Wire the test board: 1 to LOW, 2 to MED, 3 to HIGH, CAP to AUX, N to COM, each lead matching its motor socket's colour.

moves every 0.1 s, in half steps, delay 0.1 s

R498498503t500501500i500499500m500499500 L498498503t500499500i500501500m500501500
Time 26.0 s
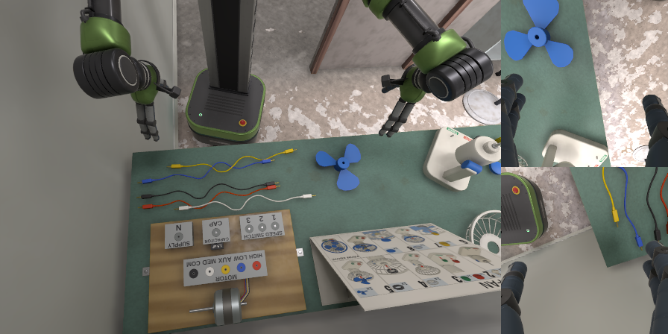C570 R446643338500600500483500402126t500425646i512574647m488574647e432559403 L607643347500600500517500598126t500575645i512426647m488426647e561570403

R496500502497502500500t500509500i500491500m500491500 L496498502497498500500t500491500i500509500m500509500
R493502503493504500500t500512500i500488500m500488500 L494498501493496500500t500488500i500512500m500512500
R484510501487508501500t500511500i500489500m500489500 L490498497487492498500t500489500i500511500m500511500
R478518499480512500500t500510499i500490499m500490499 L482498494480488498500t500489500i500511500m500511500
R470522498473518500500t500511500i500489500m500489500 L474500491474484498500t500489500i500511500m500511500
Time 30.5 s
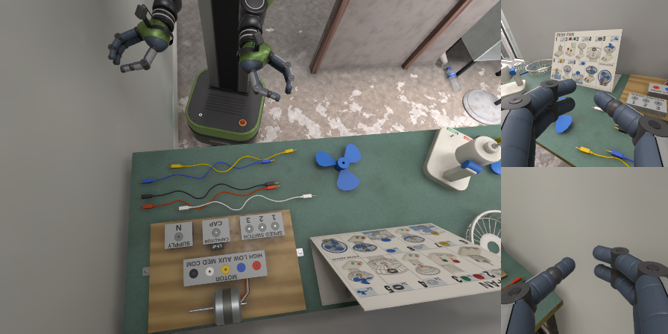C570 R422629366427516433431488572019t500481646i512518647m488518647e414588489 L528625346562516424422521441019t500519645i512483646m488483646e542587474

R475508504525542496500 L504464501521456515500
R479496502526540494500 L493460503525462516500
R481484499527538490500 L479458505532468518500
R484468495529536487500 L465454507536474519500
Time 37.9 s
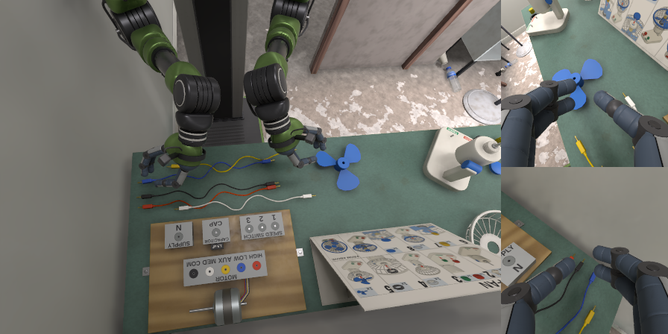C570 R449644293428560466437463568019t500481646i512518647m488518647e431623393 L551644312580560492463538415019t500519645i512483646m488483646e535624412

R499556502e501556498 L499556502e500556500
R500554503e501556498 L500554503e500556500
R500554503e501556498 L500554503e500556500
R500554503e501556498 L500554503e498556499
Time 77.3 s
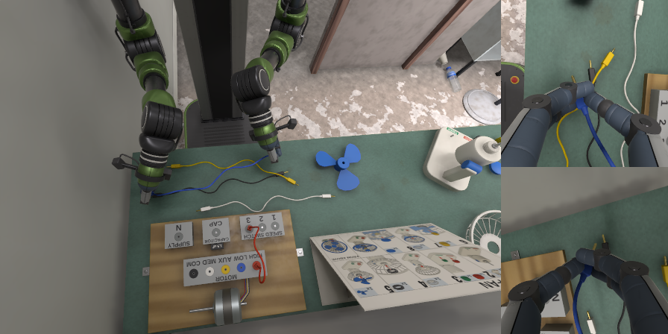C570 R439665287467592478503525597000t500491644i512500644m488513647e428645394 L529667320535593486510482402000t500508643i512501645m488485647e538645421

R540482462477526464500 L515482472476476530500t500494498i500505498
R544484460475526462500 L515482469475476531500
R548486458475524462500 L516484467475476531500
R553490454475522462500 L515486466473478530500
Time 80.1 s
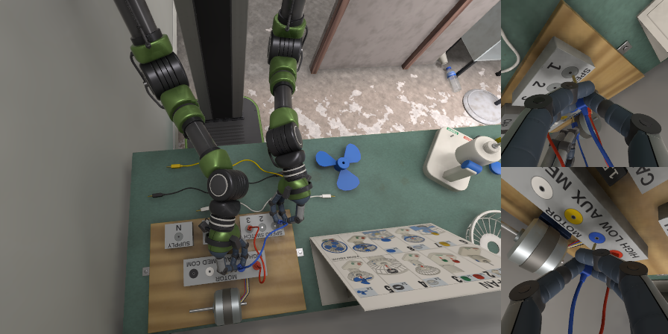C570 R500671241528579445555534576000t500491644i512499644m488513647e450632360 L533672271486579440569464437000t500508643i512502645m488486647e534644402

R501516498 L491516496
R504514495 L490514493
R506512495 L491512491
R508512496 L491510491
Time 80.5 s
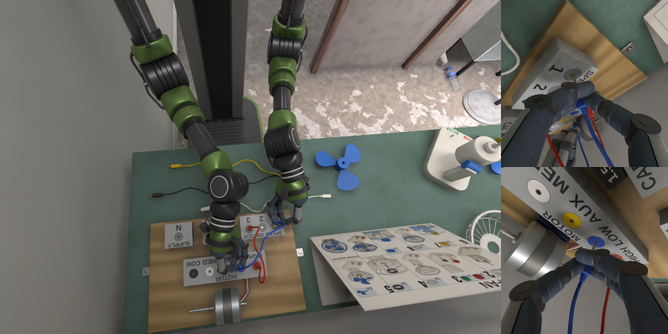C570 R501674241527579445555534576000t500491644i512499644m488513647e450632359 L532674271486579440569464437000t500508643i512502645m488486647e534644401

R507510497499500502500 L494512495
R504510498 L497510498499500502500
R502508501496500505500 L500512503496500502500
R499508504498500506500 L503512507495500504500
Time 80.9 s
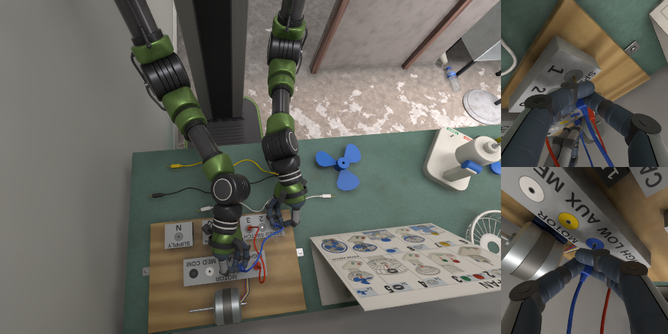C570 R502676240527579445555534576000t500491644i512499644m488513647e452631358 L531676269486579440569464437000t500508643i512502645m488486647e534644400

R499508504498500506500
Rt500510496i500495498m500484494 Lt500491496i500507496m500511496
Rt500513494i500493497m500483493 Lt500492497i500506497m500510496
Rt500515493i500492496m500481492 Lt500494498i500505498m500509497
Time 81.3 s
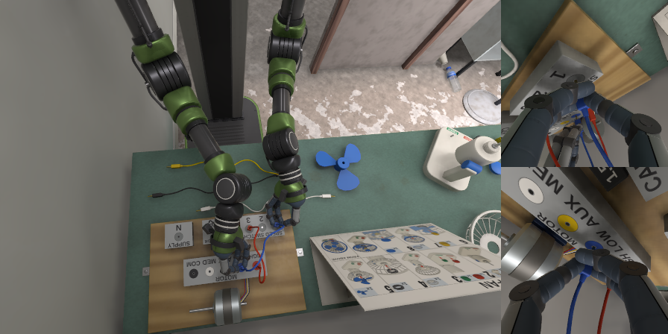C570 R502677240525579444554537576000t500491644i512499644m488513647e452631358 L532677270485577439569464438000t500508643i512502645m488486646e534644401

Rt500517491i500491494m500479490 L499500502
Rt500519490i500489494m500477489 Li500505497
Rt500519489i500489493m500476488
hold
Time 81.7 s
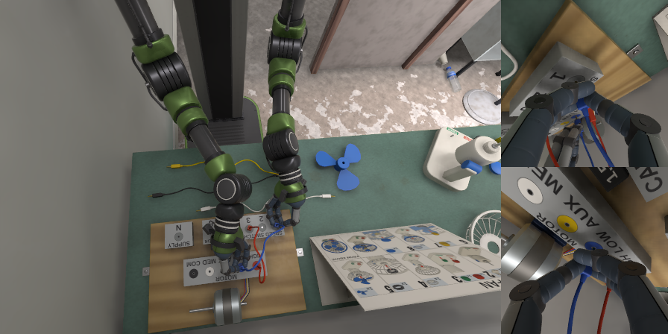C570 R502677240525579444554537576000t500493644i512497643m488513647e452631358 L532678270485577439570464438000t500508643i512502645m488486647e534644401

hold
hold
hold
hold
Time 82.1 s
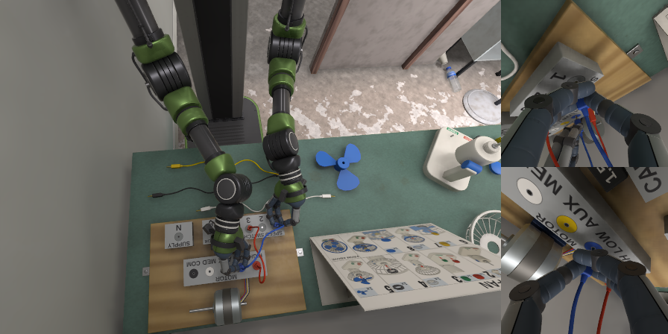C570 R502677240525579444554537576000t500493643i512497643m488513647e452631358 L532678270485577439570464438000t500508643i512502645m488486647e534644401

Lt500493497
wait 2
R499506502 L499504502
R499514502 L499512502
R499522502 L499520502
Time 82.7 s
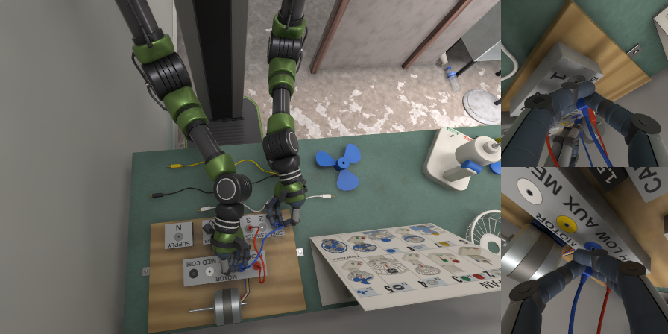C570 R502677240525579444554537576000t500493643i512497643m488513647e452631358 L532678270485577439570464438000t500508643i512502645m488486647e534644401

R499526502 L500526500t500491496i500506497m500510496
R499530502 L502530501t500488495i500508496m500512496
R497534500 L502534501t500486493i500510495m500513495
R497534500 L500528500t500483491i500511493m500515494
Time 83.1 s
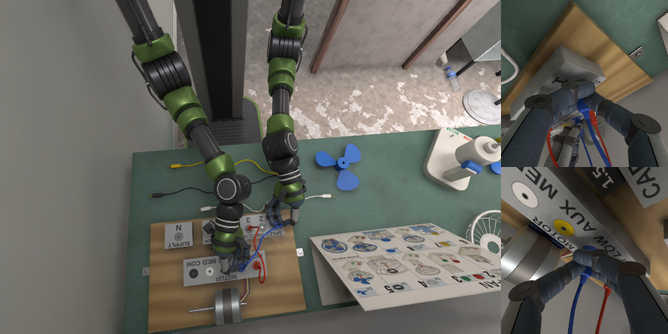C570 R502679240525578443554537575000t500492643i512496643m488512647e452630358 L532680270485577438569464438000t500508643i512503645m488487646e534644401

R496528502t500520489m500479491 L500520500t500481489i500513492m500517493
R498518503 L500510500t500480489i500513492m500518493
R498502503 L500496500t500481489m500517493
R498498503 L500490500
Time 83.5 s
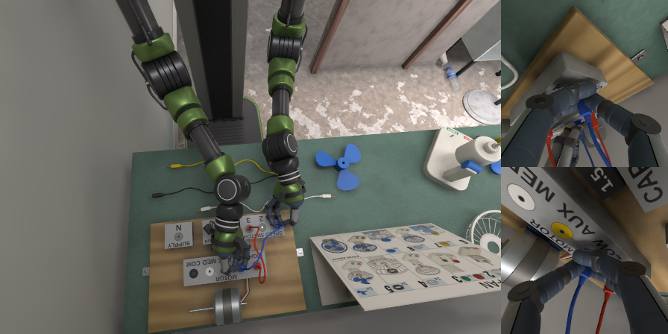C570 R502680240526578443554537575000t500492643i512496642m488512646e453630357 L532681270484577438570464438000t500507643i512504644m488488646e534644401

R498498503 Lm500518493
L499492502
Lt500485492i500510494m500516494
Lt500486493i500509495m500515494
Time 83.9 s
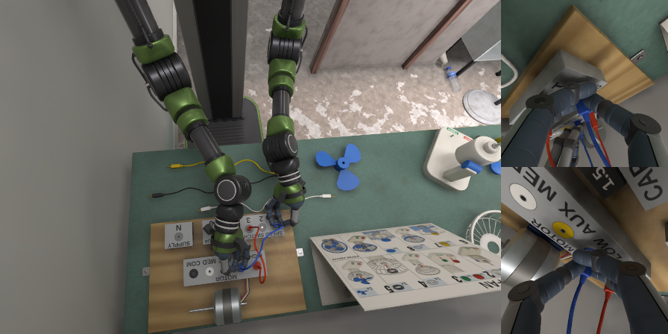C570 R502679240525579444554537576000t500492643i512496642m488512647e452631358 L532681270485578439570465438000t500507642i512504644m488487646e534644401

Lt500484492i500511494m500517493
Rt500513494i500494497m500485494 Lt500489495i500507496m500512496
Rt500503499i500498499m500496499 Lt500497499i500502499m500503499
Rt500499500i500501500m500501500 L499496502t500501500i500499500m500499500
Rt500498500i500502500m500502500 Lt500502500i500498500m500498500
Rt500497500i500503500m500504500 Lt500503499i500497499m500497499
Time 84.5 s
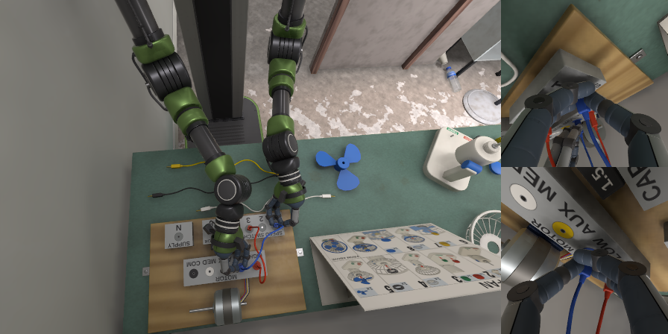C570 R502679240525579444554537576000t500490644i512498643m488514647e452631358 L532680270485577439570464438000t500508643i512502645m488484647e534644402

Rt500495500i500508501m500505500 Lt500506500i500493500m500496499
Rt500494501i500515502m500506499 Lt500507501i500483501m500494499
Rt500494502i500516503m500504500 Lt500507502i500485502m500497500
Ri500513503m500500499 Lt500505502i500487502m500501500
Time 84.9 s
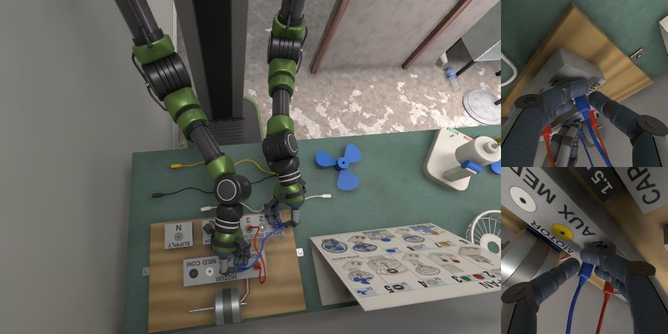C570 R502680240525579444554537576010t500485644i512507644m488519647e452631358 L532680270485577438569464438011t500514643i512493645m488480646e534644401

Rt500497501 Li500490502
Ri500506502m500498500 Lt500502501i500489502
Ri500506501 L499504502i500489503
R499498502t500499500i500507502 Li500488503
R496494505i500508502 L500502507i500488503
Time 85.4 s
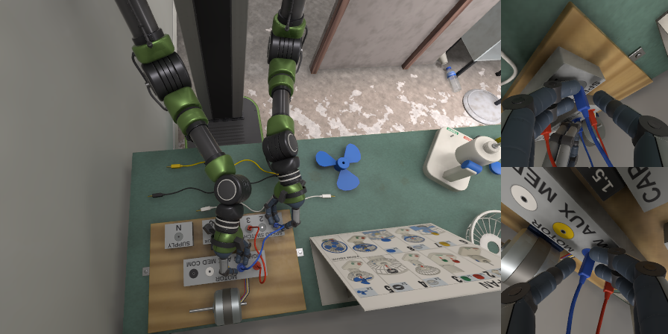C570 R502679240525579444554537576017t500482645i512514645m488518647e452631358 L532680270485577438569464438017t500518645i512487644m488482646e534644401

R495488511i500508502 L501498513i500487504
R489480522502498504500i500507502 L504492522502502497500i500487504
R483474534505496511500i500506501 L506484529506504492500i500488504
R475470548509494519500i500499500 L509478539509508484500i500489503
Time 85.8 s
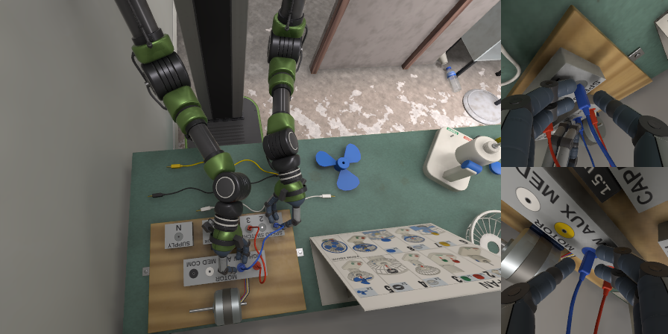C570 R501678242524580444553537576021t500481645i512521647m488518647e451632359 L532679271485578439569464437020t500518645i512482646m488482646e534644403

R469470559510490527500i500497499 L511474543514512478500
R464474567514488535500i500496499 L513476544518516471500i500501500
R458478571516486539500 L511478543519518467500i500507498
R455484576520484541500i500498500 L512482541521520464500i500508498
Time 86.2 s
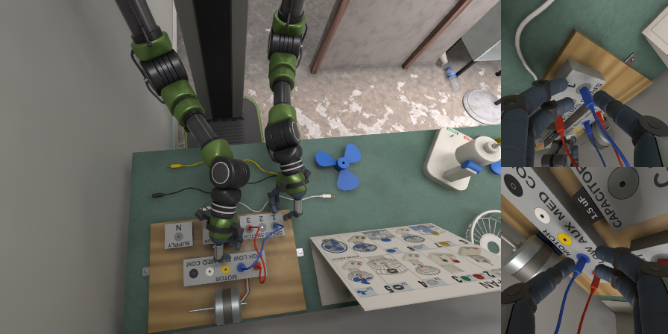C570 R496674251514586450543540581020t500481645i512519647m488518647e448635365 L534675278491584446560461430023t500518645i512474649m488482646e535645406

R452488576520484541500 L511486540521520464500i500506498
R452490576518482543500 L510488537523522462500
R449492577520482544500 L509490536524524463500i500502500
R449496577521480542500 L510490534521524464500
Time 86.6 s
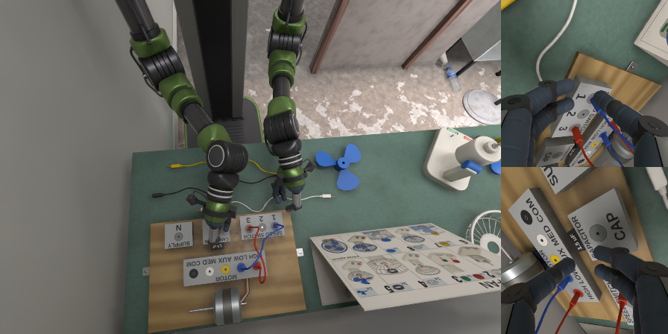C570 R488672263498591460526540588020t500481645i512518647m488518647e445638372 L536673284503590457543460419020t500518645i512481646m488482646e535645408

R448496576521480542500 L511494533521524464500
R448500576522480541500 L511494530521524464500
R449500574521480540500 L509496529521526464500
R450502573521478540500 L508498526520528465500
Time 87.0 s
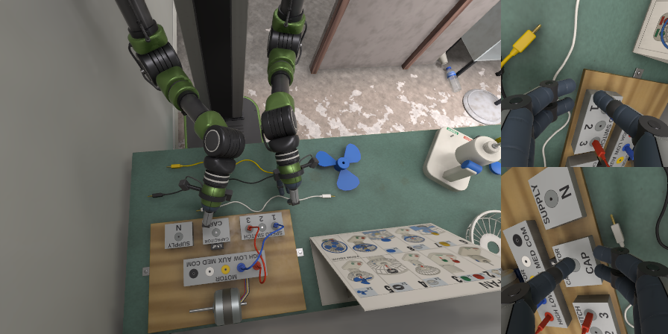C570 R479672276480593469507533594020t500481645i512518647m488518647e442641378 L538673289517593467524463410020t500518645i512482647m488482646e534645408

R450504573521478540500 L507500525520528465500
R451506571522476541500 L508500523520528465500
R451508568522476538500 L506502522520528465500
R452510566522474538500 L506504522519528467500
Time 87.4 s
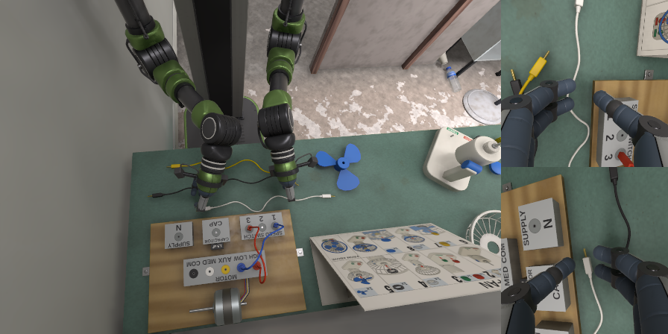C570 R471672287463590476489522597020t500481645i512518647m488518647e438643384 L540673293530592474503472404020t500518645i512482647m488482646e534645408

R453512565522474538500 L506506522519530467500
R456514562522474538500 L506506522519530467500
R457516560523474536500 L506506519519530467500
R459516560521472535500 L504508518518530468500
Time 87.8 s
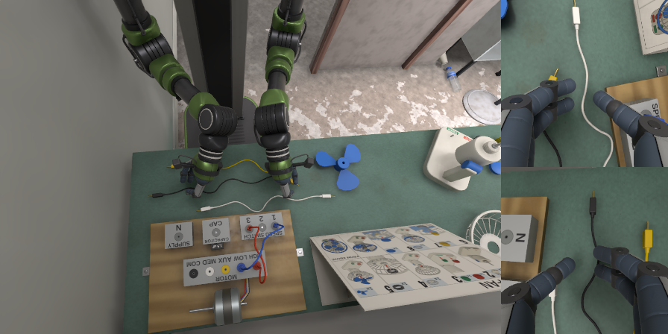C570 R463674297448583479472506596020t500481645i512518647m488518647e434644391 L541674297543587478483484403020t500518645i512482647m488482646e534645410

R462516556521472535500 L505510516516532467500
R464518553521470535500 L505512516516532467500
R464520550523470534500 L505512516516532467500
R468522548521470532500 L503514517518532468500
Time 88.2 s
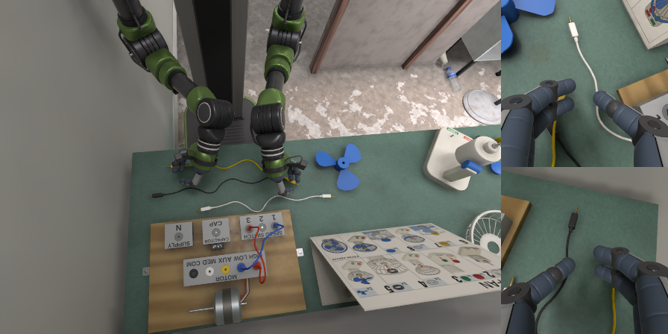C570 R456677306436574479457488590020t500481645i512518647m488518647e429645397 L542675299555581477464498407020t500518645i512482647m488482646e535645412

R469524547519470531500 L504514515518534468500
R472524542519472528500 L504516515515534469500
R475522538517474524500 L504518515515534469500
R479518532513480519500 L503520517515534469500
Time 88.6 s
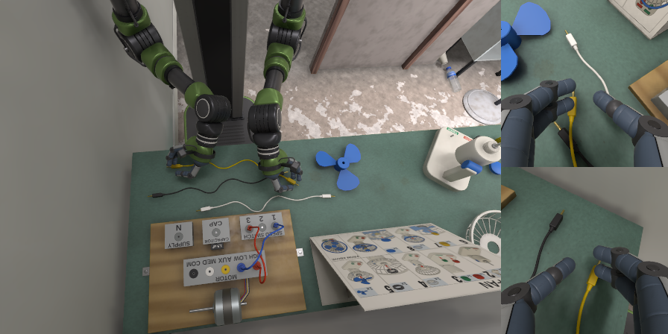C570 R451681313427564476447471580020t500481645i512518647m488518647e424645403 L543678301564573474449514415020t500518645i512482647m488482646e535645414

R485514524508486513500 L504520515515534469500
L504520515513530472500
L502520514512526477500
L502518511508520481500
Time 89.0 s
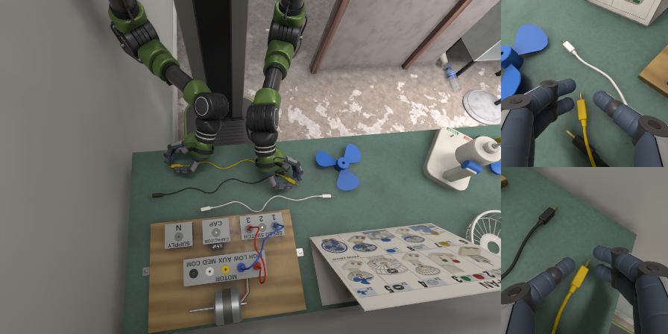C570 R449683316425560473443463574020t500481645i512518647m488518647e420645406 L544681303570564467438530427020t500518645i512482647m488482646e536645418

L501514508507514487500
hold
L501502506502504497500
hold
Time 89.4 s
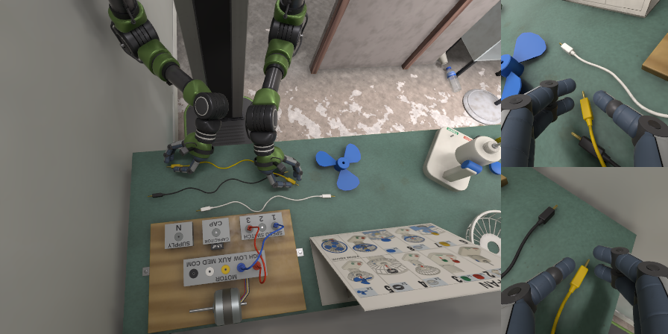C570 R449683316425560473443463574020t500481645i512518647m488518647e420645406 L544683304571560464435537434020t500518645i512482647m488482646e537645420

hold
hold
R502506504500498500500 L498506503
R504514505500496500500 L495516506500498500500
R507526507500494500500 L494528508
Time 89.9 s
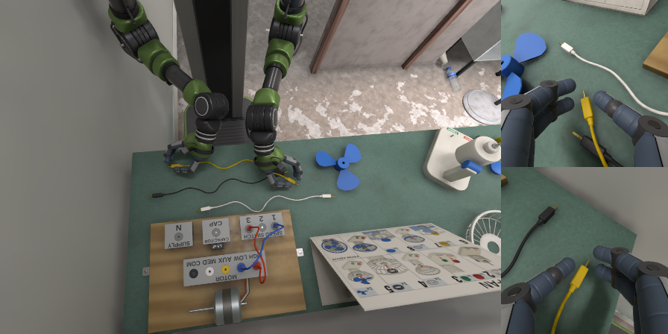C570 R449684316425560472443463573020t500481645i512518647m488518647e420645406 L544684305571560464435538434020t500518645i512482647m488482646e537645420

R509534509500492500500 L493534510500496500500
R508536506 L494536508
R505534504500496500500 L496534505
R503528502 L498528503
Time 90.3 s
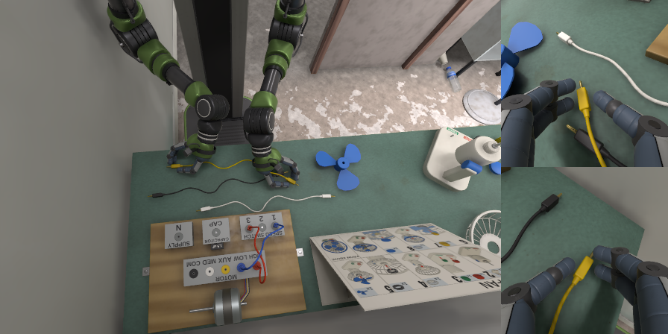C570 R450688317426560470441463571020t500481645i512518647m488518647e419644407 L543689306572560465436538433020t500518645i512482647m488482646e537645420

R500520503 L500522503
R499518504t500498501 L503520507t500503502
Rt500501502i500496500m500495500 L505518511t500500502i500505500m500503501
Rt500501502i500495500 L505516514t500500502m500504501
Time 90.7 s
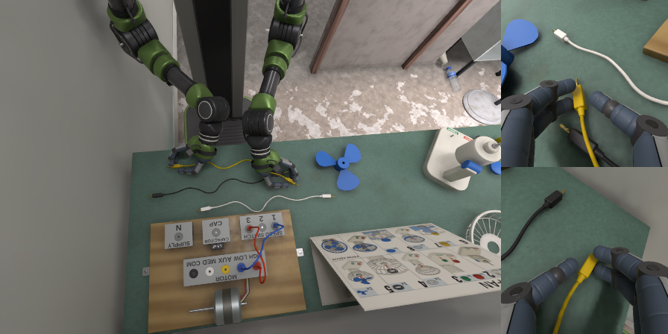C570 R451690316426559468440464572015t500485644i512518647m488518647e420644406 L543690305572559464436537432015t500514644i512482647m488482646e537645420

Rt500501502i500495500m500495500 Lt500499502i500505500m500504500
Ri500495500 Lt500499502i500506500m500506500
Rt500496501i500495500m500499499 L506514509t500499502i500506500m500506500
Ri500495500 Lt500504502i500506500m500501500
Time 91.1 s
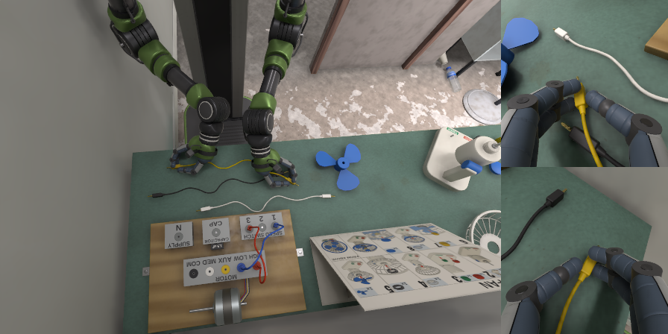C570 R451690316426560468440464571007t500489644i512512647m488515647e420644406 L543690306572559464436537432006t500509644i512488647m488485647e537645421

Ri500494500 Li500506500
Ri500494500 Lt500497499i500503498m500506498
Rt500501500i500497498m500496498 Lt500488495i500509495m500513495
Rt500510496i500491495m500488496 Lt500480489i500515491m500520491
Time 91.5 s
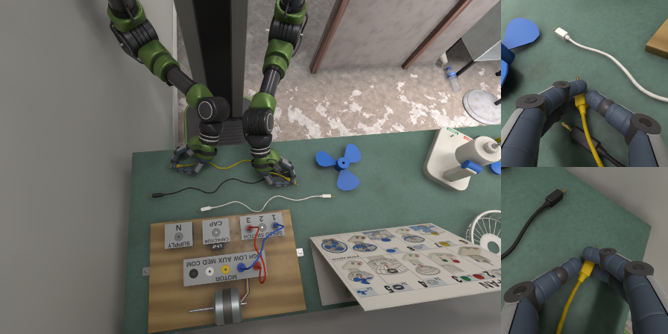C570 R451690316426560468440464571005t500488643i512506647m488515647e420644406 L543690306572559464436537433002t500509644i512494646m488486647e537645421

Rt500518491i500486491m500482492 Lt500479488i500515492m500522490
Rt500518490i500486492m500480492 Lm500522491
Rt500516492m500480492 Lt500483491
Rt500514493i500491495m500481492
